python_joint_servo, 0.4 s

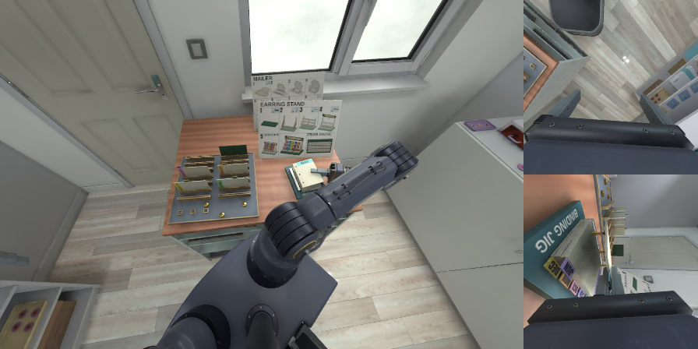R joints 108 59 18 72 41 97 -66, 175 -563 77, 84 54 -12, 7 12 99, 3. L joints 3 19 -9 82 -17 76 -8, 471 357 301, 0 0 -100, 0 100 0, 110. Torso joints 573. Base. Head -46 56. Camera 21 -53 755, 39 -40 -83, -72 -69 0
right.servo_j([1.885, 1.035, 0.315, 1.262, 0.716, 1.696, -1.146])
right.gripper.move(0.003)
left.servo_j([0.060, 0.334, -0.152, 1.431, -0.303, 1.320, -0.135])
left.gripper.move(0.110)
torso.move(0.573)
base.move(0.000, 0.000, 0.000)
head.move(-0.803, 0.975)

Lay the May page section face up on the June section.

right.servo_j([1.876, 1.028, 0.303, 1.276, 0.701, 1.637, -1.179])
right.gripper.move(0.000)
head.move(-0.802, 0.975)
